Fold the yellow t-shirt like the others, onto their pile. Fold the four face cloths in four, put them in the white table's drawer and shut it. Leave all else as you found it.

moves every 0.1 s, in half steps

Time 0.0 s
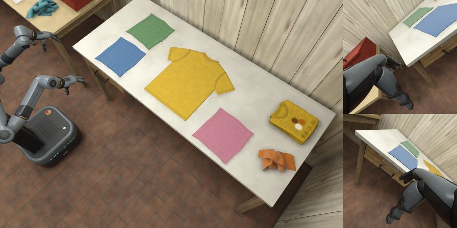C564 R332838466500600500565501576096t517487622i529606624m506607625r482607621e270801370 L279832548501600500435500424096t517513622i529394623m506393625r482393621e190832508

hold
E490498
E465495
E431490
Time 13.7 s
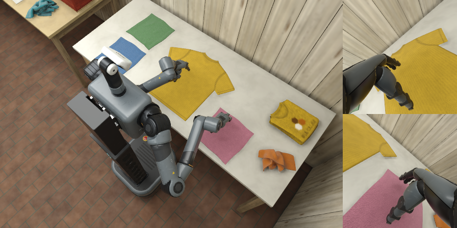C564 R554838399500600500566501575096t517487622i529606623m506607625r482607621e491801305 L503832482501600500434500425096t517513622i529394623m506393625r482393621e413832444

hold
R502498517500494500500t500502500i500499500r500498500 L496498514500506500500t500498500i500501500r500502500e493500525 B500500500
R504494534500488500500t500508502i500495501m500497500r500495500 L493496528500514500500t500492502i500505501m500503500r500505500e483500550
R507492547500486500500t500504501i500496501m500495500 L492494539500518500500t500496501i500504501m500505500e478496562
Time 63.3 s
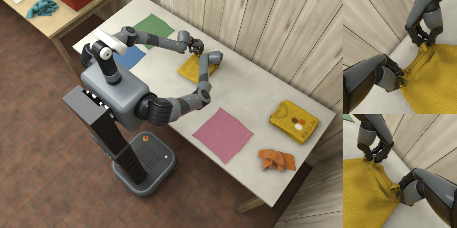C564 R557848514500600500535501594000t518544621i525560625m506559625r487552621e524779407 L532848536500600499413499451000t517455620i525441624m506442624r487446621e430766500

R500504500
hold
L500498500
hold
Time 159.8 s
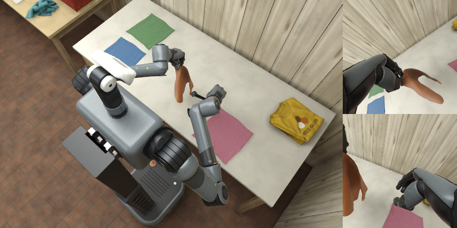C564 R537775410482593534568487572025t516526623i525567625m506568624r486567621e534762290 L499766449500600500444500417000t517456621i525440625m506439625r487447621e405761433

R496518514515514511500t501496500i500504500m500504500r500505500 L504500526500490500500
R496520517515514511500m500503500 L504500523500490500500
R496520517516514512500t500495500i500505500m500504500r500504500 L504500523502490499500
R495520515516514512500m500503500r500503500 L504500526502490499500
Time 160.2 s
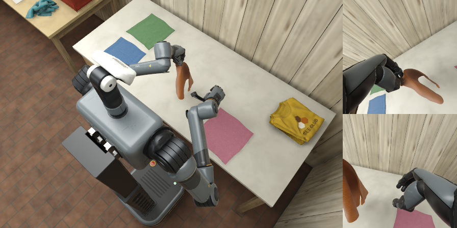C564 R536779414478586546576486563033t517522623i526572625m506572624r485572621e525767289 L500766455500600500450500413000t517456621i525440625m506439625r487447621e406761434

R493520517516514512500t500497500 L503500524500490500500
R492520518516516512500 L501500523500488500500
R490520519516516512500t500499500m500501500r500501500 L501502523500486500500
R489520520515514511500e453518509 L501502523500486500500m500514494
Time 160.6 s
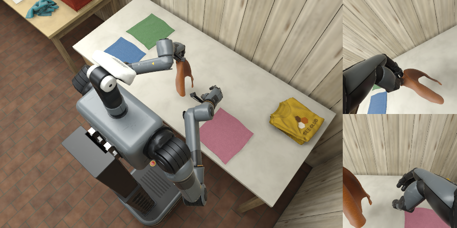C564 R534783418476578558584486552037t517520623i526573625m506573624r485574621e515772290 L500766460500600500458500409000t517456621i525440625m506439625r487447621e409760434

R487520522516514510500t500499500i500501500m500501500r500501500e451516511 L503500521500486500500
R486520523516514510500 L501500520500486500500r500501500
R483520523516514512500t500499500m500501500 L501500520501486502500
R483520523515514511500 L500500518502486499500
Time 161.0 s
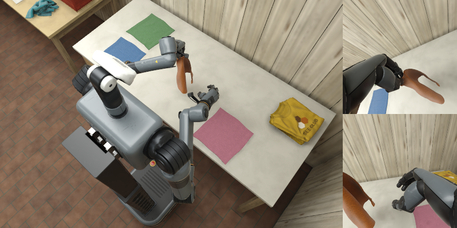C564 R531787424477568569590488542039t517520623i526574625m506574624r485574621e503775294 L501766464500600500468500405000t516456621i525440625m506439625r487447621e411760435

R481520524515514511500r500501500e448510519 L500500518502488499500
R480518526515512511500e463506519 L499500517500488500500
R481516524512512511500t500499500i500501500e472504516 L499500517500488500500
R481516524512512511500e476502518 L500500516500488500500
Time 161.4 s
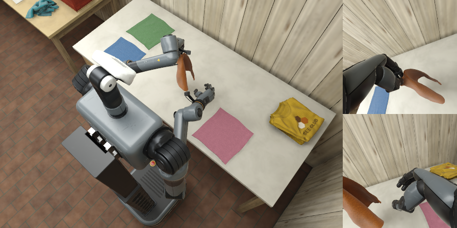C564 R527790430479559578594492532039t517519623i526575625m506575624r485575621e494777298 L500767468500600500477500403000t516456621i525440625m506439625r487448621e413760435

R480516523514512509500m500501500e478502517 L499500514500488500500
R480514523512512508500e479502518 L498500513500490500500
R480514523512510508500e482502519 L498500513500490500500
R481514521509508508500e488502516 L498500513500490500500
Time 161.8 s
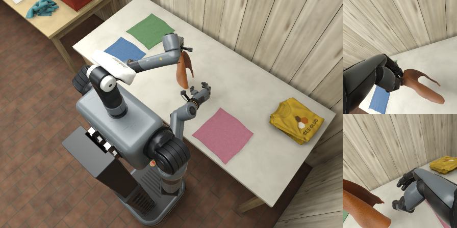C564 R523793435482551584597495524040t517519623i526575625m506576625r485575621e490777302 L500767471500600500484500401000t516456621i525441625m506438625r487448621e415759436

R483512520509508508500t500499500r500501500e489502518 L499500511500492500500
R486510517509508508500e486502517 L499500508500492500500
R486510517508508506500e485500516 L498500507501492502500
R486510515507508505500e489500515 L498500507501494502500
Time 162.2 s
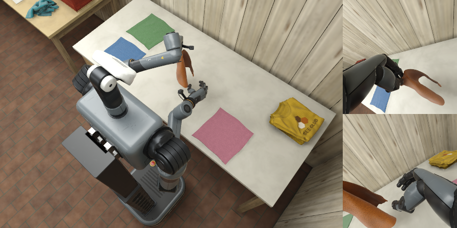C564 R521795439484545588598499518041t517518623i526575625m506576625r485576621e487777305 L500767473500600500490500401000t516456621i525441625m506438625r487448621e416759436

R489506512507506505500e494500511 L498500504500496500500
R494504505
L500500500
hold
hold
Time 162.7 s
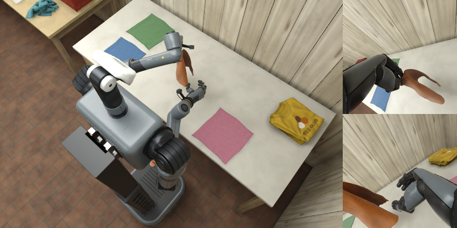C564 R519796440486542590599500515041t517518623i526575625m506576625r485576621e486777307 L500767473500600500491500400000t516456621i525441625m506438626r487448621e417759436

hold
hold
hold
hold
